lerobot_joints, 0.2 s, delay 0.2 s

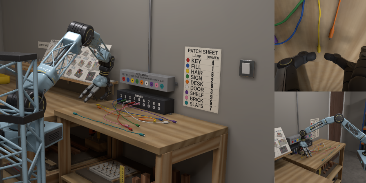R joints 10 48 18 73 1 58 -151, 884 66 44, 4 24 -97, -89 46 8, 23, tips 0 -24 157, 30 124 157, 0 22 160, -30 125 157. Torso joints 409. Base. Camera -1297 -1089 573, 91 37 -19, 38 -93 1
{"j1.pos": 10.2, "j2.pos": 47.5, "j3.pos": 17.8, "j4.pos": 73.2, "j5.pos": 0.9, "j6.pos": 58.0, "j7.pos": -150.8, "grip.pos": 15, "thumb_x.pos": 0.0, "thumb_y.pos": -24.0, "thumb_z.pos": 157.5, "index_x.pos": 30.3, "index_y.pos": 124.4, "index_z.pos": 157.2, "middle_x.pos": 0.0, "middle_y.pos": 21.9, "middle_z.pos": 160.5, "ring_x.pos": -30.3, "ring_y.pos": 124.8, "ring_z.pos": 156.7, "t1.pos": 409.3, "forward.pos": 0.0, "left.pos": 0.0, "turn_left.pos": 0.0}

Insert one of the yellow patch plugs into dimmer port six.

{"j1.pos": 10.7, "j2.pos": 49.8, "j3.pos": 18.6, "j4.pos": 73.5, "j5.pos": -0.1, "j6.pos": 55.9, "j7.pos": -153.7, "grip.pos": 15, "thumb_x.pos": 0.0, "thumb_y.pos": -24.5, "thumb_z.pos": 157.3, "index_x.pos": 30.3, "index_y.pos": 125.0, "index_z.pos": 157.7, "middle_x.pos": 0.0, "middle_y.pos": 22.5, "middle_z.pos": 160.2, "ring_x.pos": -30.3, "ring_y.pos": 125.6, "ring_z.pos": 156.7, "t1.pos": 409.3, "forward.pos": 0.2, "left.pos": 0.0, "turn_left.pos": 0.0}
